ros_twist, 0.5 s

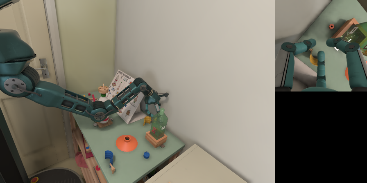R 718 -12 104, 29 -26 -92, -85 -51 -13, 27, tips 0 -22 153, 19 11 152, -19 11 153. Base. Camera 306 -601 587, 37 82 -43, 93 -36 11

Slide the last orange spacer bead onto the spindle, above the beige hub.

twist: {linear: {x: 0.000, y: 0.000, z: -0.049}, angular: {x: 0.00, y: 0.00, z: 0.00}}
gripper: {position: 0.027}
thumb: {thumb_x: 0.000, thumb_y: 0.000, thumb_z: 0.000}
index: {index_x: 0.000, index_y: 0.000, index_z: 0.000}
middle: {middle_x: 0.000, middle_y: 0.000, middle_z: 0.000}
cmd_vel: {linear: {x: 0.000, y: 0.000}, angular: {z: 0.000}}
